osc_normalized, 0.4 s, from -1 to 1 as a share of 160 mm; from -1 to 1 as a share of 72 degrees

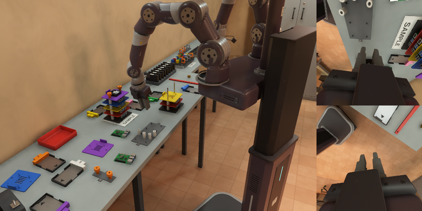R 391 -293 1067, 0 0 -100, 87 -50 0, 21. L 415 257 972, 3 -25 -97, 98 20 -2, 21. Base. Camera -529 978 1604, 67 -57 -47, -66 -75 -4

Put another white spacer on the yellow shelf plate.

[-0.001, 0.005, 0.002, 0.000, 0.000, 0.000, 0.56, -0.200, 0.437, -0.237, -0.061, -0.016, -0.038, 0.56, 0.000, 0.000, 0.000]
